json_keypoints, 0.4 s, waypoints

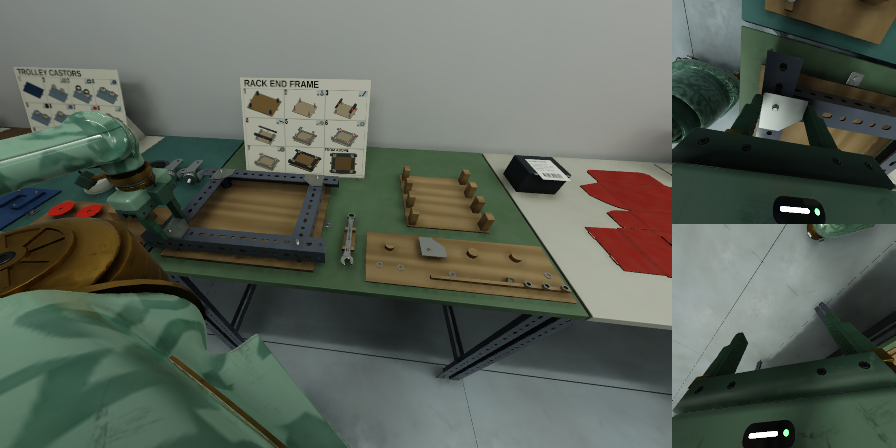R 341 -457 207, 0 -1 -100, 0 100 -1, 110. L 187 589 69, 0 0 -100, 81 59 1, 57. Base. Head 42 46. Camera 179 54 449, 51 47 -72, 67 -74 0
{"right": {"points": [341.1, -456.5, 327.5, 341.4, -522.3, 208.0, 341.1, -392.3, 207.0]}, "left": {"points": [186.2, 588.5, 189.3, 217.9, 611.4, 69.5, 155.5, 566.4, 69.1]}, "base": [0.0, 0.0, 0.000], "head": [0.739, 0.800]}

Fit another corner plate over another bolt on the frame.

{"right": {"points": [341.3, -456.4, 327.4, 341.6, -522.3, 207.9, 341.3, -392.3, 207.0]}, "left": {"points": [186.8, 587.3, 197.4, 224.5, 614.6, 77.6, 149.9, 560.7, 77.2]}, "base": [-0.2, 0.1, 0.000], "head": [0.737, 0.799]}
